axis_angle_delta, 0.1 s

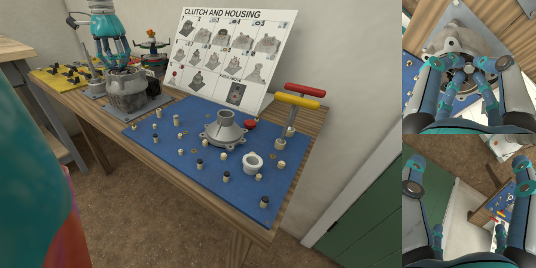R 383 -249 1301, 0 0 -100, 0 100 0, 126, tips 0 -73 123, 72 0 123, 0 72 123, -72 0 123. L 324 636 933, 0 1 -100, -9 100 1, 20, tips 0 17 123, 17 0 123, 0 -17 123, -17 0 123. Base. Head 47 37. Camera 135 63 1089, 54 58 -61, 73 -68 0

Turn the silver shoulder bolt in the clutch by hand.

right position: 0.0 0.0 0.0
left position: 0.0 0.0 -0.1; rotation: -0.01 0.00 1.00 26.0; gripper: 2.1; thumb: 0.0 0.0 0.0; index: 0.0 0.0 0.0; middle: 0.0 0.0 0.0; ring: 0.0 0.0 0.0
base: 0.0 0.0 0.0
head: -0.1 -0.1
